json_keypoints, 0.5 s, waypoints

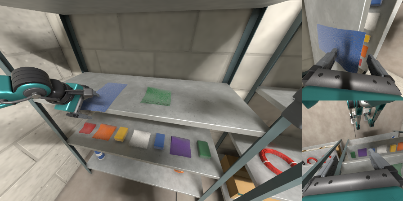R 260 -200 1145, 0 0 -100, 0 100 0, 94. L 416 349 965, 62 0 -79, -79 0 -62, 92. Camera 126 19 1234, 81 17 -57, 21 -98 0
{"right": {"points": [259.8, -199.9, 1265.4, 259.8, -256.8, 1145.4, 259.8, -142.8, 1145.4]}, "left": {"points": [342.3, 349.1, 1059.1, 371.9, 349.4, 929.9, 460.4, 349.5, 999.1]}}

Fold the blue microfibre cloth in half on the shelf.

{"left": {"points": [342.5, 349.1, 1059.4, 398.6, 349.4, 950.9, 434.2, 349.4, 978.7]}}
